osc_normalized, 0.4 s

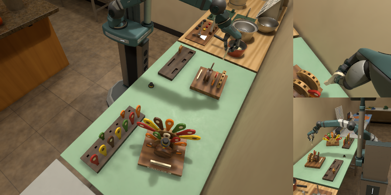R 46 764 319, 8 6 -99, -11 99 6, 2, tips 16 37 124, 22 55 126, 4 55 125. Base. Camera 960 805 920, -51 -32 -80, -53 85 1

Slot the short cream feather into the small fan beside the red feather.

[0.000, 0.000, 0.000, 0.000, 0.000, 0.000, 1.00, 0.000, 0.000, 0.000, 0.000, 0.000, 0.000, 0.000, 0.000, 0.000, -0.159, 0.000, -0.013]
